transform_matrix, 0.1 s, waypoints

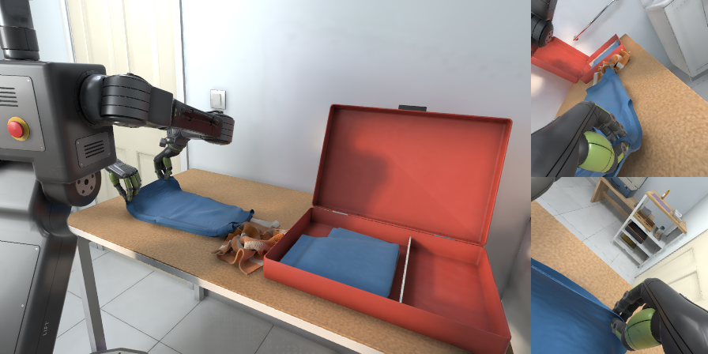R 534 -45 67, -2 -7 -100, 23 97 -7, 0, tips 17 45 121, 22 59 126, 4 58 126, -12 51 122, -27 53 110. L 323 -5 66, -3 -18 -98, 20 96 -18, 0, tips 18 -45 121, 22 -60 126, 4 -56 125, -13 -53 122, -27 -54 109. Base. Camera -594 -616 501, 94 13 -33, 15 -99 4
right matrix: -0.973 0.231 -0.016 0.534 0.232 0.970 -0.073 -0.045 -0.001 -0.074 -0.997 0.067; gripper: 0.000; thumb: 0.017 0.045 0.121; index: 0.022 0.059 0.126; middle: 0.004 0.058 0.126; ring: -0.012 0.051 0.122; little: -0.027 0.053 0.110
left matrix: -0.979 0.202 -0.031 0.323 0.204 0.963 -0.178 -0.005 -0.006 -0.180 -0.984 0.066; gripper: 0.000; thumb: 0.018 -0.045 0.121; index: 0.022 -0.060 0.126; middle: 0.004 -0.056 0.125; ring: -0.013 -0.053 0.122; little: -0.027 -0.054 0.109
base: 0.000 0.000 0.000

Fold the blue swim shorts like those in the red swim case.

right matrix: -0.973 0.231 -0.028 0.524 0.232 0.968 -0.094 -0.094 0.006 -0.098 -0.995 0.136; thumb: 0.018 0.064 0.112; index: 0.020 0.041 0.119; middle: 0.004 0.049 0.122; ring: -0.012 0.050 0.122; little: -0.027 0.052 0.110
left matrix: -0.979 0.201 -0.032 0.312 0.204 0.963 -0.174 -0.055 -0.004 -0.177 -0.984 0.135; thumb: 0.018 -0.064 0.112; index: 0.020 -0.041 0.119; middle: 0.004 -0.049 0.122; ring: -0.013 -0.052 0.122
